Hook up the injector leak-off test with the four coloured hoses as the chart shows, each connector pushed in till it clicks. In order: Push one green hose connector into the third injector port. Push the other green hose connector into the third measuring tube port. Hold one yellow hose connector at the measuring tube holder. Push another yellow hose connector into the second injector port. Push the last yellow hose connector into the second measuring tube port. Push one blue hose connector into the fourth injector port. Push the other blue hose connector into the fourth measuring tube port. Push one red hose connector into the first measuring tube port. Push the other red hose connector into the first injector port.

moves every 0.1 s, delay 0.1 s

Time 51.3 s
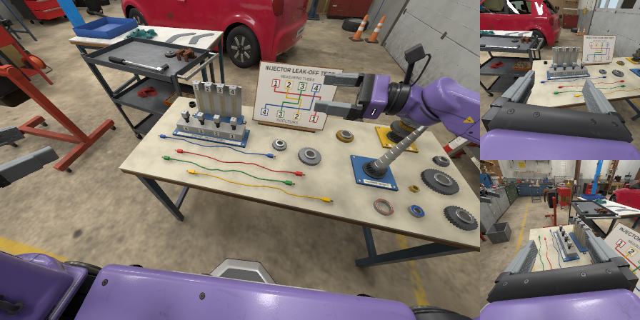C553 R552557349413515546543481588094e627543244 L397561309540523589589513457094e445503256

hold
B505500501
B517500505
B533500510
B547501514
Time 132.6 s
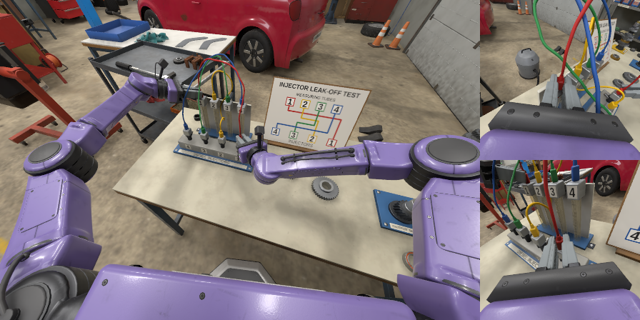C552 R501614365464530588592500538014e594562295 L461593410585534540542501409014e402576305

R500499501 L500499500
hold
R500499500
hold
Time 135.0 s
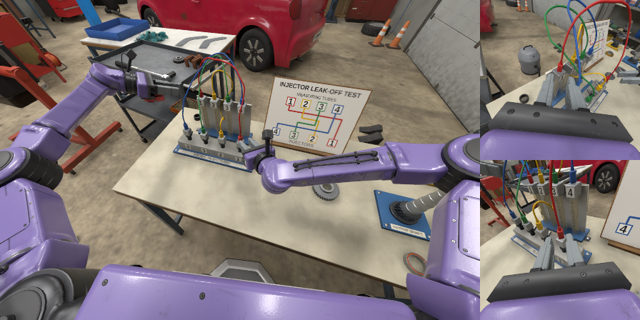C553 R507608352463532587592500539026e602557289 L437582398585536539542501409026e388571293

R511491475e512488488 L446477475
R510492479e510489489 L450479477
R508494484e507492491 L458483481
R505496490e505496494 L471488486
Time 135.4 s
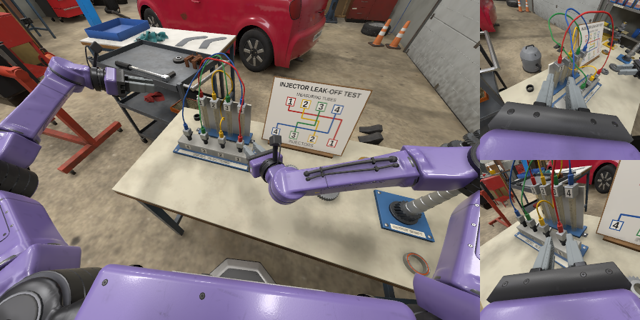C553 R510606345463532587592500539026e606554285 L420575390585536539542501409026e383569287

R503498495e503498497
Re501499499 L494497497
hold
hold
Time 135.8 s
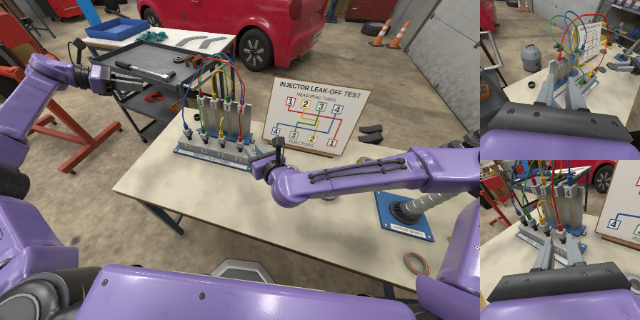C553 R511605343464532587592500538026e607553284 L416573388585536539541500409026e382568285

L500500500
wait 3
L501501500
hold
hold
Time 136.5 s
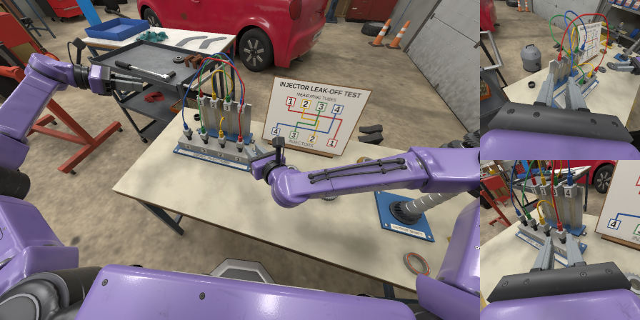C553 R511605343464532587592500538026e607553284 L416574389585536539541500409026e382568285

hold
hold
hold
hold
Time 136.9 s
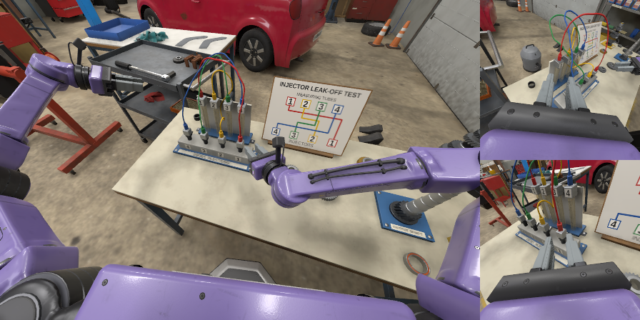C553 R511605343464533587592500538026e607553284 L416574388585536539541500409026e382568285

hold
hold
hold
hold
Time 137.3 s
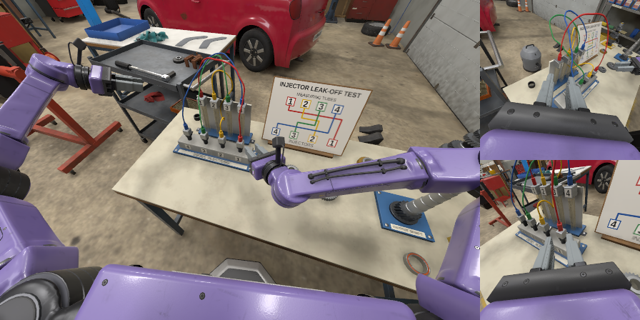C553 R511605343464533587592500538026e607553284 L416574388585536539541500409026e382568285

done
